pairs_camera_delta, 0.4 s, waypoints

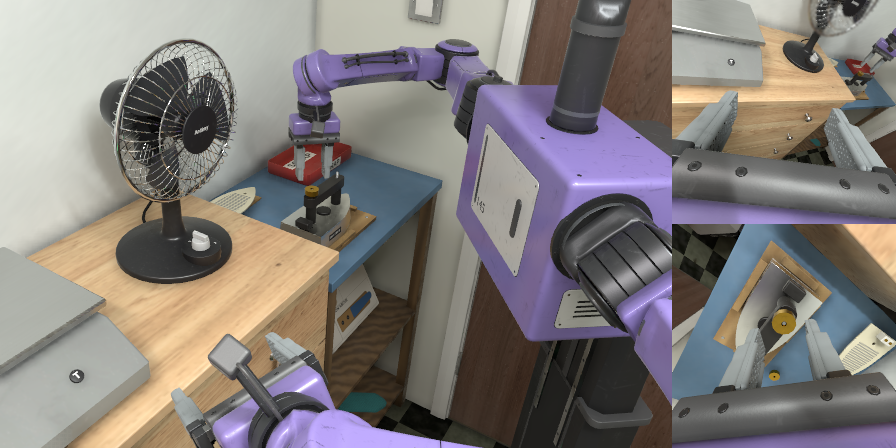R -49 -109 1317, -5 85 52, -96 10 -26, 45. L -101 149 619, -48 -14 86, 81 -44 38, 94. Base. Camera 775, 5 -85 -52

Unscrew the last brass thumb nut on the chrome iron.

R: position x=-2 y=+36 z=+22 rotation rx=-0.1 ry=+0.6 rz=+0.4 grip=-3 | L: position x=+0 y=+0 z=+0 | base forward=+0 left=+0 turn_left=+0.0
